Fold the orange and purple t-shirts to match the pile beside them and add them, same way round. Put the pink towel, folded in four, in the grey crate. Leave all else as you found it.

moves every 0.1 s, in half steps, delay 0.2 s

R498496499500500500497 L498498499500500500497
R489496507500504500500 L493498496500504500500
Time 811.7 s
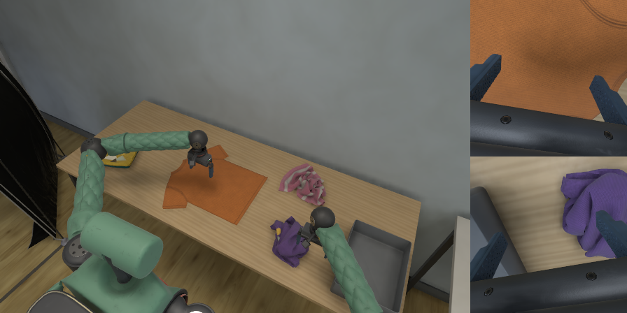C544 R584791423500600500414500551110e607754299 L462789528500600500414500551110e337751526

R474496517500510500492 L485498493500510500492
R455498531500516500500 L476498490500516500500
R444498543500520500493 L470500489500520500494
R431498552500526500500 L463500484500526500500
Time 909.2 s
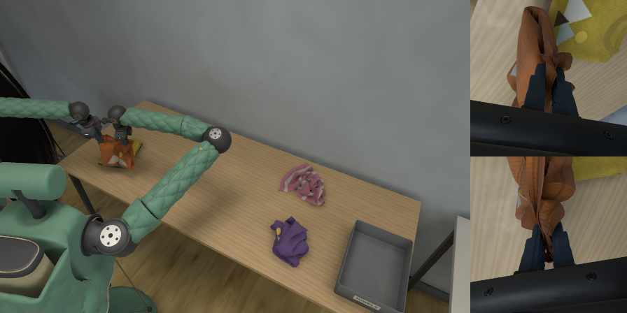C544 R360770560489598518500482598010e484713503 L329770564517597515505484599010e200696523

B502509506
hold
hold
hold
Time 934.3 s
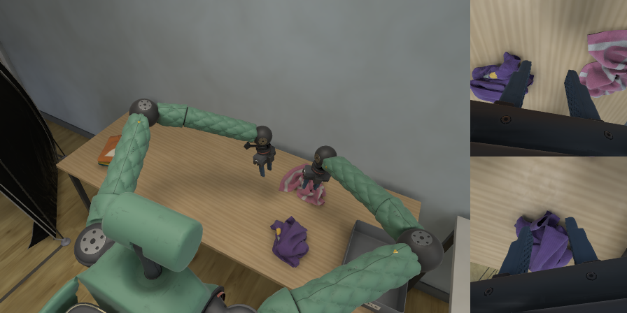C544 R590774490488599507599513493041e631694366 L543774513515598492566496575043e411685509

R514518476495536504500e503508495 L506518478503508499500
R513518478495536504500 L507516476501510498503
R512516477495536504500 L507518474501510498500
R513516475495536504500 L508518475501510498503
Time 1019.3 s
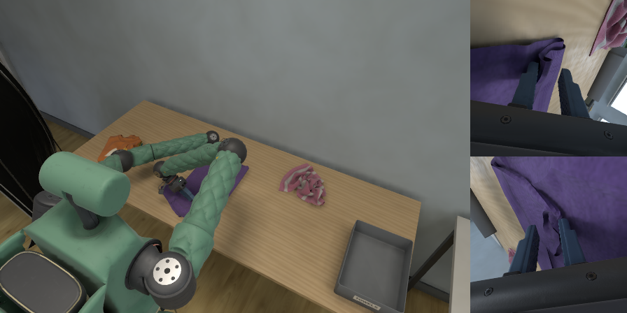C544 R450820510569561462450579536026e500710481 L510821573571558461551419472026e361775532

R510472503513500522500 L421438527507498519500e452444525
R519472504514500523504 L414440523508498521504e448446520
R521472508513500524500 L406448520510498522500e444448515
R522474511512500526500 L401462517510498522500e444454511
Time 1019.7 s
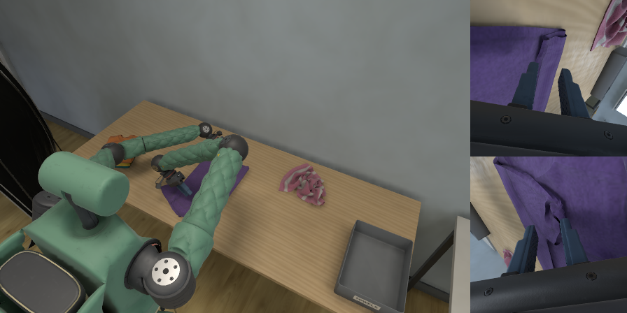C544 R447815512563569465443572540029e504705479 L497812579567565464557424470027e350766537

R527476514514500527500 L394476513510498522500e440460506
R535476516515500525503 L391488506509498524500e436464501
R538476518513500524500 L392496498510498522500e440472499
R543476521512500523500 L389498494510498522503e434474493
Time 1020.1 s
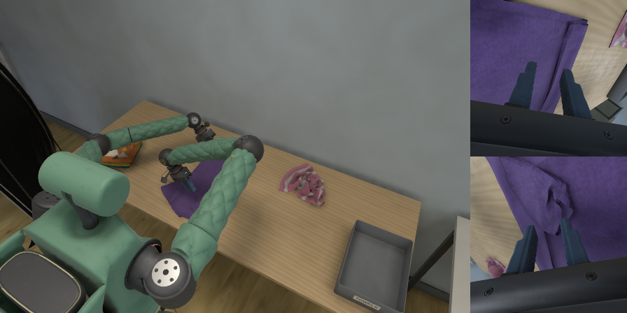C544 R452809515549583473431556546030e519700472 L476804583556577470569436466030e333755539

R546480525511498521500 L389498487510498522500e432474489
R546482528511498521500 L393496480508498521500e437476488
R550482537513498522500 L391498471510498522500e430474484
R551484543511498521500 L401498459510498522500
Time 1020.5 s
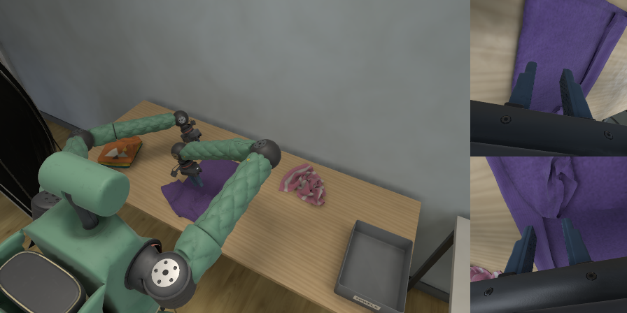C544 R460805520535592480423540550033e533698464 L453804582544587477579450463032e316748537

R550490556511496521500 L411498442510498522500
R543494573509496520500 L426498425510496522500
R531500589509496517500 L438502413508496521500
R514502597508498514500e473538526 L447506414507496519500e469488486
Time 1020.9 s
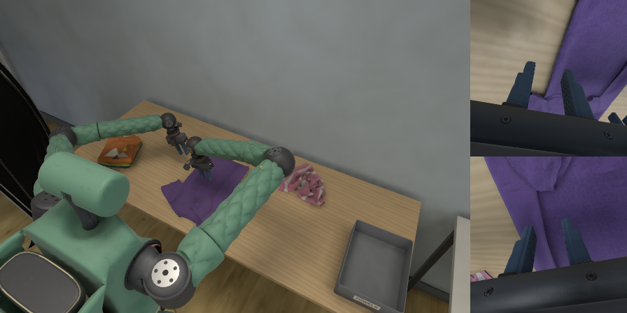C544 R470802530520597488417523551033e545700455 L432804574530594484586466462033e299741533

R503506603507498511500 L450510416507496516500e469490486
R496506607508498510500 L454510418505496515500e475496487
R492510603506498509500 L459514424505498515500e485504491
R490512606505498508500 L464514429506498513500e485504491
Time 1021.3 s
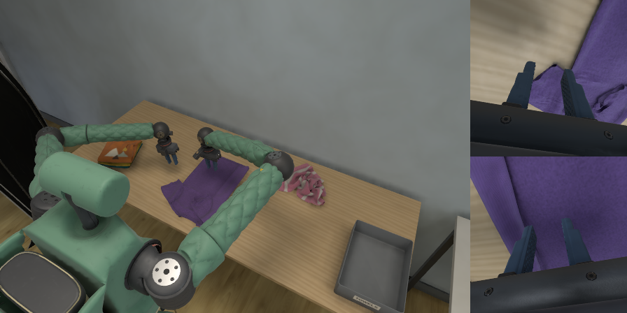C544 R475803550510599494414511550033e543707458 L419805557517598492591481463033e288738528

R486516604506498506500 L470516437505498510500e492506493
R485518603506498506500 L477518446504500512500
R484524600506500506500 L488522451504500512500
R484534593504500505500 L502526454505500510500
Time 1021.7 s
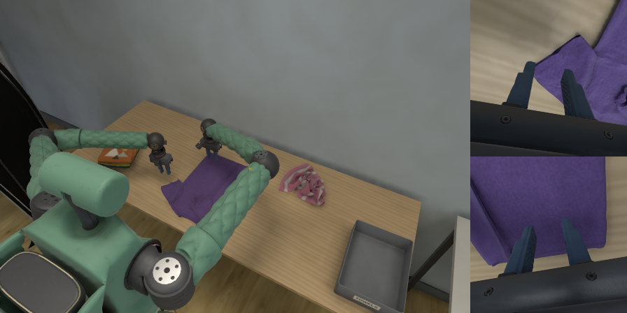C544 R473807572504600497413505549033e530715467 L411809543509600496593491465033e283737525

R483546578 L510534460505500508500
R485552552503500502500 L510538471502500504500
R490550529 L507540481501500503500
R494544510503500499500 L506538487
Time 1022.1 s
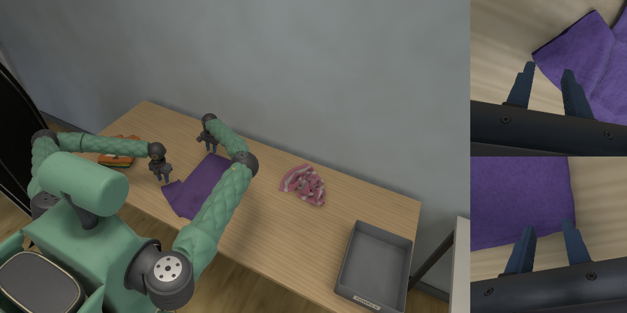C544 R470814593500600498413501549033e511726476 L411815534502600500593498464033e286740526

R496526500 L504526493
R498510496
L502500497
hold
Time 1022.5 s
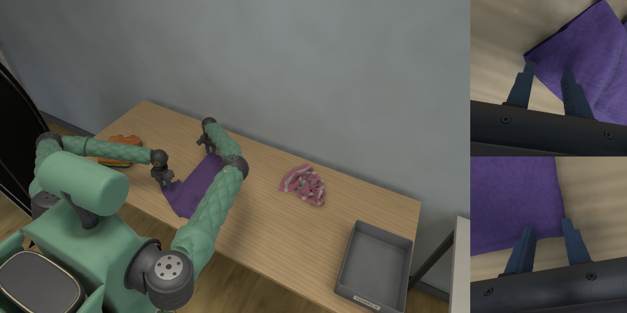C544 R469824597500600500413500549033e504733479 L412824531500600500593500464033e288744527

hold
R499498497 L500498500
R498502499499500497500 L497502501
R496504500 L497504501499500497500
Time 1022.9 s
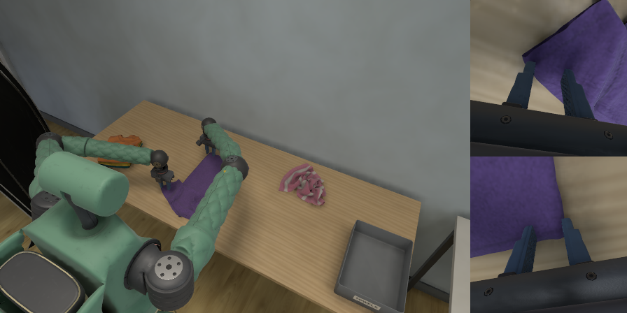C544 R468824597500600500413500549033e504733479 L412824531500600500593500464033e288744527

R493504500499500497500 L496506502
R496504500499500497500 L496506502499500497500
R496504500498500496500 L497506501499500497500
R498502499 L499504502
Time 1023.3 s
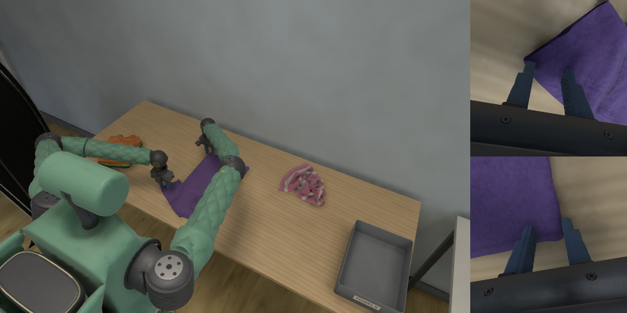C544 R468825598501600499413502549033e501734480 L411825532502600500593498464033e287745526

L500500500498500499500
hold
hold
R500496496
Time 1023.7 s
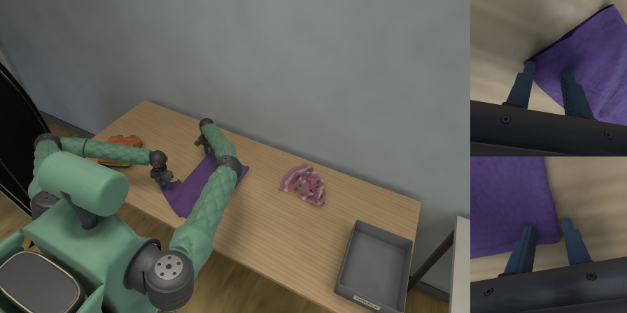C544 R467827598503600498413504549033e498735480 L411827533503600499593497464033e286745525

R500498496 L499498497
R500500496 L499500497
R500502496 L499502497
R500502496 L502502497
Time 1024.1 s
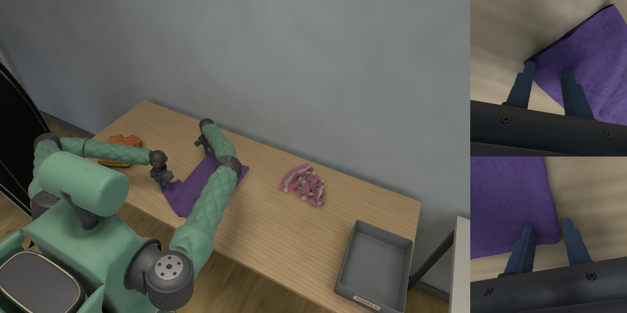C544 R467827598503600498413504549033e498735480 L411827533503600498593496464033e286745525

R500502496 L502502497
R502500497500500500496 L501502498500500500496
R503500495 L502502497
R504502493500500500492 L505502496500500500492
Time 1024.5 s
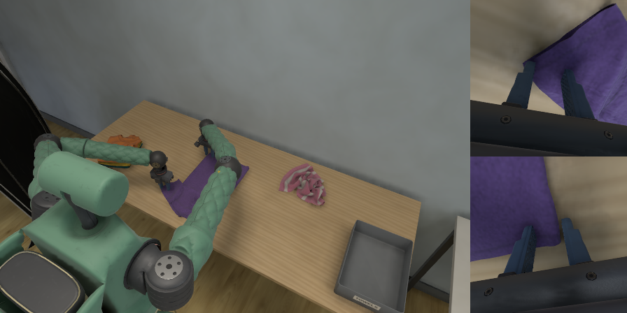C544 R467828598503600498413504549033e497736480 L411828532503600498593497464034e286745525

R504502493
R504502493502500501494 L507502497500500500496
R507502492 L508502495
R507502492500500500496 L509500494500500500494
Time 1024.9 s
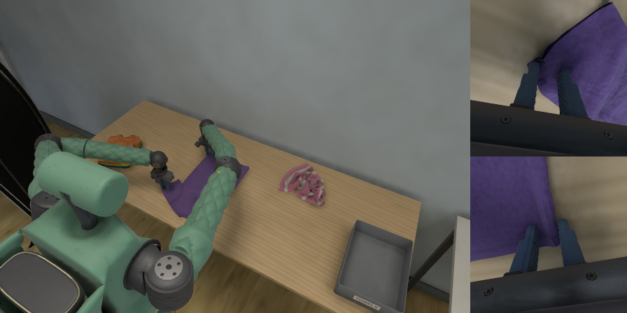C544 R467828598503600498413504549019e497736480 L411828532503600499593497464020e287746526

R507500492 L506500494
R504502493500500500495 L506502494500500500495
R506502494 L506500494
R506500494500500500497 L508500495
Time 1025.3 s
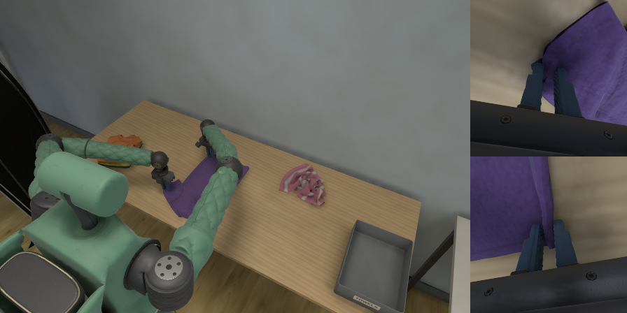C544 R468828597503600498413504549010e499736480 L412828532503600499593497464009e288746526

R507500492 L508502495500500500497
R505502491 L508500495500500500495
R505502491 L506500494
R505500491 L507502492
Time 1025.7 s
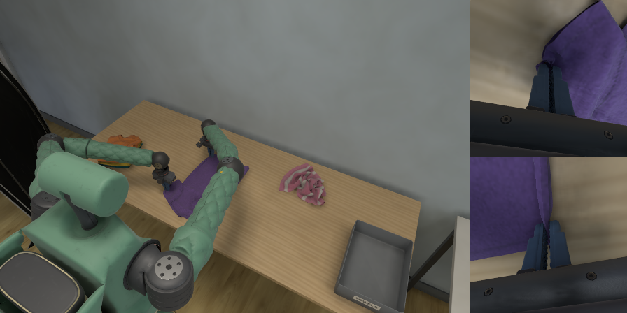C544 R470828597503600498413504549006e500736480 L413828532502600499593497464003e289747527

L506500494
R503502495
hold
hold
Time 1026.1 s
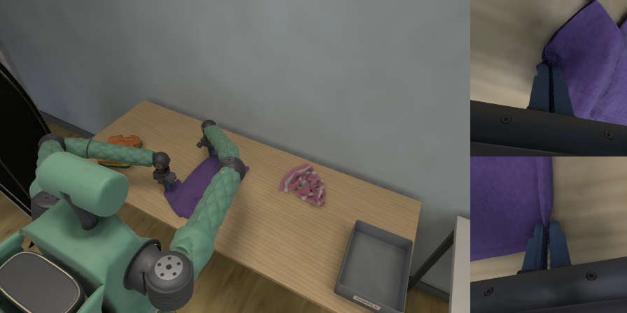C544 R470828596503600498413504549006e501736479 L414828531502600499593497464003e290747527

L502502497
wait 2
R503500495 L501500498
R503496495502500501500 L502490497500504500500
R503488495502500504500 L503478495502508501500
R504480493506498506500 L507462492502508504500
R505472491506498509500 L512450491505508508500
